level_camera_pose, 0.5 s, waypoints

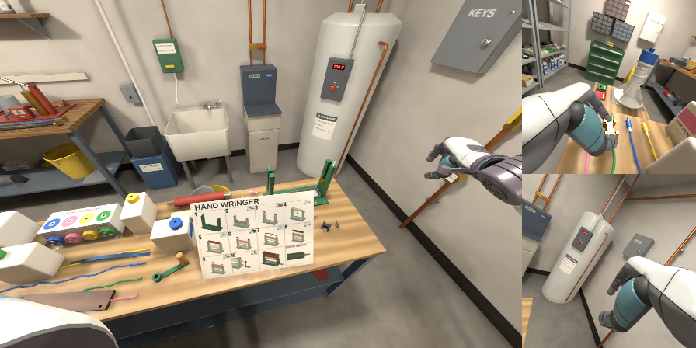R 556 372 428, 19 88 43, 36 -47 81, 23, tips 22 28 153, 22 89 155, 9 54 92. L -919 679 74, -36 67 65, 87 -1 49, 14, tips 22 -34 153, 23 -82 154, 9 -55 79. Base. Camera 728, 0 69 72, 100 0 0
R639593357519588543536453581023t500500500i500500500m500500500 L270670268464567565587499549014t500500500i500500500m500500500 B500500500

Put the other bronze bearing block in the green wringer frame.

R639593357519588543536453581024m500501500 L308644286494567574600499509001t503473491i505527490
